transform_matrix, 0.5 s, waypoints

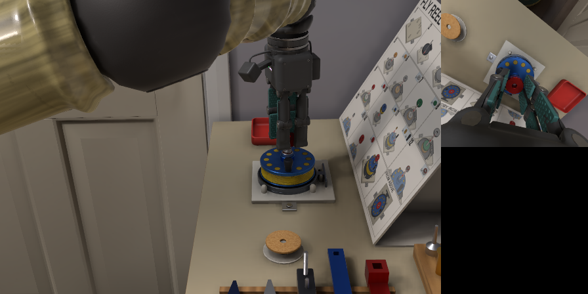R 811 104 100, 0 0 -100, 2 100 0, 31. Camera 522 -711 548, 18 86 -48, 97 -24 -6
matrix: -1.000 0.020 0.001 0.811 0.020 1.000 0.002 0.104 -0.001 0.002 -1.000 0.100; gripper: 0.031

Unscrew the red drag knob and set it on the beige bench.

matrix: -0.998 0.064 0.001 0.807 0.064 0.998 0.001 0.106 -0.001 0.001 -1.000 0.115; gripper: 0.022
